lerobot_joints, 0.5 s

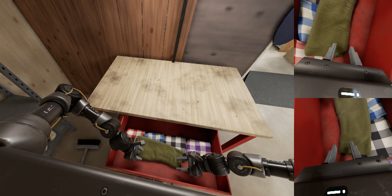R joints 46 50 -110 114 -13 -13 33, 274 -146 721, 0 67 -74, 100 1 0, 40. L joints 63 29 -125 118 -21 -35 62, 283 84 725, 1 -45 -89, -100 -1 -1, 40. Torso joints 766. Base. Camera 126 14 1457, 63 12 -77, 18 -98 0
{"right_j1.pos": 45.8, "right_j2.pos": 50.4, "right_j3.pos": -109.7, "right_j4.pos": 114.5, "right_j5.pos": -13.4, "right_j6.pos": -13.1, "right_j7.pos": 32.9, "right_grip.pos": 36, "left_j1.pos": 62.6, "left_j2.pos": 28.9, "left_j3.pos": -125.5, "left_j4.pos": 118.5, "left_j5.pos": -21.3, "left_j6.pos": -35.4, "left_j7.pos": 61.8, "left_grip.pos": 37, "t1.pos": 766.2, "forward.pos": 0.0, "left.pos": 0.0, "turn_left.pos": 0.0}

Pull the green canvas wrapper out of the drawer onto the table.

{"right_j1.pos": 45.7, "right_j2.pos": 50.3, "right_j3.pos": -109.7, "right_j4.pos": 114.3, "right_j5.pos": -13.4, "right_j6.pos": -13.1, "right_j7.pos": 32.9, "right_grip.pos": 36, "left_j1.pos": 63.8, "left_j2.pos": 24.8, "left_j3.pos": -124.1, "left_j4.pos": 118.7, "left_j5.pos": -33.4, "left_j6.pos": -38.7, "left_j7.pos": 73.0, "left_grip.pos": 34, "t1.pos": 767.0, "forward.pos": 0.1, "left.pos": 0.0, "turn_left.pos": 0.0}
